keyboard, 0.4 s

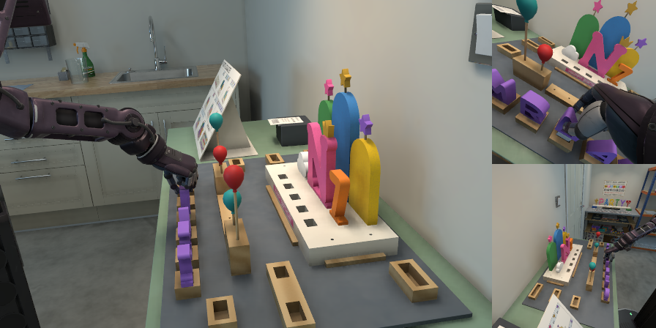R -157 370 842, -3 97 26, 99 0 14, 7, tips 12 25 104, 13 52 105, 6 37 54, -8 34 49, -18 34 44. Base. Camera 463, -2 36 93, 100 6 0

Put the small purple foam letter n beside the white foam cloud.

> d23 r64 w17 x7 middle 0 0 -1 ring 0 1 -2 little 0 1 -2
